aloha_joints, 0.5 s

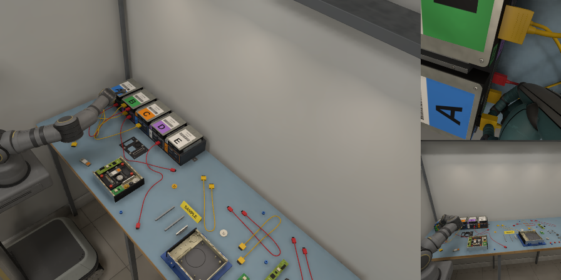R joints 35 79 72 77 140 -35 -39, 640 192 82, 51 86 -9, -13 -3 -99, 0, tips 12 31 91, 16 46 93, 6 37 53. Torso joints 565. Base. Camera -26 -1078 1203, 54 45 -72, 71 -70 10
[0.609, 1.375, 1.249, 1.342, 2.439, -0.611, -0.686, 0.00, 0.012, 0.031, 0.091, 0.016, 0.046, 0.093, 0.006, 0.037, 0.053, 0.565, 0.000, 0.000, 0.000]

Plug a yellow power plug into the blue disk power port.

[0.585, 1.394, 1.257, 1.280, 2.441, -0.637, -0.708, 0.01, 0.019, 0.056, 0.071, 0.022, 0.022, 0.070, 0.006, 0.037, 0.053, 0.565, 0.000, 0.000, 0.000]
